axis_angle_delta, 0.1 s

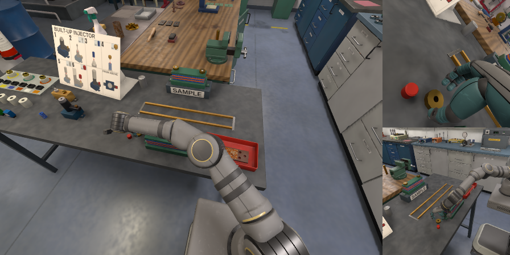R 402 529 34, 0 0 -100, 96 26 0, 44, tips 13 11 104, 18 68 105, 3 68 105. Base. Head 13 52. Camera 13 177 647, 60 14 -79, 23 -97 0

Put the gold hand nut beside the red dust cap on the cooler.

position: 0.0 -0.1 -1.1; thumb: -0.1 -0.1 0.0; index: 0.0 0.0 0.0; middle: 0.0 0.0 0.0
base: 0.0 0.0 0.0
head: 0.2 0.1
